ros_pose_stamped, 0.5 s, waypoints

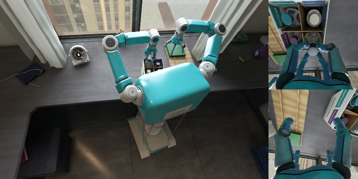R 340 -202 1077, 0 -1 -100, 70 72 -1, 126, tips 0 -71 123, 71 0 123, 0 71 123, -71 0 123. L 333 5 1049, 2 0 -100, -46 89 -1, 26, tips 0 19 124, 20 0 123, 0 -21 123, -19 0 123. Base. Camera -351 424 1930, 46 -21 -87, -35 -94 4
right_pose: {position: {x: 0.3396, y: -0.2018, z: 1.0774}, orientation: {x: 0.377, y: 0.926, z: -0.004, w: 0.001}}
right_gripper: {position: 0.1261}
right_thumb: {thumb_x: 0.0000, thumb_y: -0.0708, thumb_z: 0.1229}
right_index: {index_x: 0.0710, index_y: 0.0000, index_z: 0.1231}
right_middle: {middle_x: 0.0000, middle_y: 0.0711, middle_z: 0.1233}
right_ring: {ring_x: -0.0708, ring_y: 0.0000, ring_z: 0.1228}
left_pose: {position: {x: 0.3332, y: 0.0045, z: 1.0493}, orientation: {x: -0.235, y: 0.972, z: -0.003, w: 0.008}}
left_gripper: {position: 0.0261}
left_thumb: {thumb_x: 0.0000, thumb_y: 0.0187, thumb_z: 0.1238}
left_index: {index_x: 0.0202, index_y: 0.0000, index_z: 0.1234}
left_middle: {middle_x: 0.0000, middle_y: -0.0208, middle_z: 0.1233}
left_ring: {ring_x: -0.0194, ring_y: 0.0000, ring_z: 0.1229}
base: {forward: 0.0000, left: 0.0000, turn_left: 0.000}

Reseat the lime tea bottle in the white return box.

right_pose: {position: {x: 0.3396, y: -0.2018, z: 1.0774}, orientation: {x: 0.377, y: 0.926, z: -0.004, w: 0.002}}
right_index: {index_x: 0.0717, index_y: 0.0000, index_z: 0.1225}
right_middle: {middle_x: 0.0000, middle_y: 0.0712, middle_z: 0.1233}
right_ring: {ring_x: -0.0709, ring_y: 0.0000, ring_z: 0.1228}
left_pose: {position: {x: 0.3331, y: 0.0052, z: 1.0098}, orientation: {x: -0.235, y: 0.972, z: 0.005, w: 0.012}}
left_gripper: {position: 0.0114}
left_thumb: {thumb_x: 0.0000, thumb_y: 0.0128, thumb_z: 0.1216}
left_index: {index_x: 0.0128, index_y: 0.0000, index_z: 0.1205}
left_middle: {middle_x: 0.0010, middle_y: -0.0129, middle_z: 0.1203}
left_ring: {ring_x: -0.0139, ring_y: 0.0000, ring_z: 0.1208}
